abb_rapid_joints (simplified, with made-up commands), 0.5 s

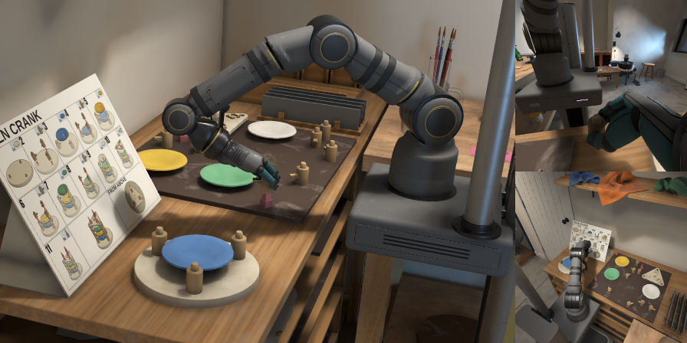R joints -26 50 0 74 11 110 -110, 345 149 977, -35 -61 -71, -87 50 0, 22, tips 12 21 104, 17 55 106, 3 56 105. Torso joints 589. Base. Camera -5 1542 1589, 24 -89 -39, -96 -28 6
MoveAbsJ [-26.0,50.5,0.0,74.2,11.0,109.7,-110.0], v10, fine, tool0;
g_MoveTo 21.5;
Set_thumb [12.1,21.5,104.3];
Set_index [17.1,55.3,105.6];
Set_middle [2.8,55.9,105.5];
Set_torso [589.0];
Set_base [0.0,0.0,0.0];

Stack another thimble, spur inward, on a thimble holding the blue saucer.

MoveAbsJ [-22.4,56.0,-0.9,64.2,37.2,102.7,-82.3], v200, fine, tool0;
g_MoveTo 7.0;
Set_thumb [13.8,37.7,99.3];
Set_index [16.7,43.7,102.3];
Set_middle [3.3,49.3,103.2];
Set_base [0.2,-0.1,0.0];
